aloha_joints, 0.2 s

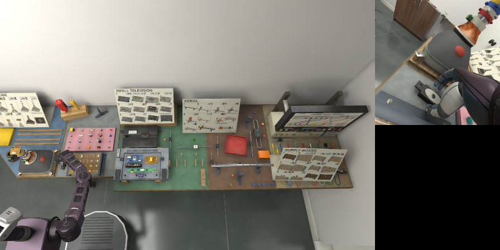R joints 62 0 -81 50 87 -47 -40, 534 139 790, -1 0 -100, 19 98 0, 41, tips 13 12 104, 20 67 105, 5 66 105, -9 34 56, -18 33 50. Torso joints 665. Base. Camera 16 -737 2472, 43 -2 -90, -2 -100 1
[1.082, 0.006, -1.420, 0.864, 1.517, -0.828, -0.705, 0.51, 0.013, 0.012, 0.104, 0.020, 0.067, 0.105, 0.005, 0.066, 0.105, -0.009, 0.034, 0.056, -0.018, 0.033, 0.050, 0.665, 0.000, 0.000, 0.000]

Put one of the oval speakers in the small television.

[1.065, -0.008, -1.416, 0.829, 1.518, -0.815, -0.736, 0.52, 0.013, 0.012, 0.104, 0.020, 0.067, 0.105, 0.005, 0.067, 0.105, -0.009, 0.034, 0.056, -0.018, 0.032, 0.050, 0.665, 0.000, 0.000, 0.000]
